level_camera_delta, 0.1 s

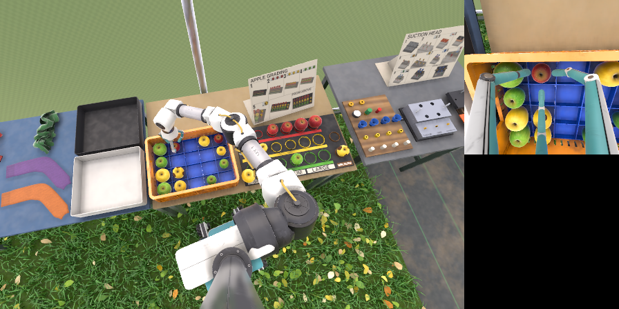R -329 1165 510, -10 99 3, 94 10 -33, 53, tips 0 -35 199, 28 16 198, -28 16 199. Base. Camera 1252, 0 93 36, 100 0 0

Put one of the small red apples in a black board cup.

R497534501501500500506t500497501i505502501m496503500 B500500500
